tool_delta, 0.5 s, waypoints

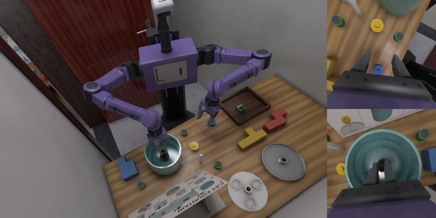R -126 883 401, 14 92 -37, -93 0 -36, 20. L 106 861 553, -27 93 -23, -66 0 75, 62. Base. Camera 983, -11 79 60, 99 14 0

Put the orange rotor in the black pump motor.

R486500535500500500491 L500500500
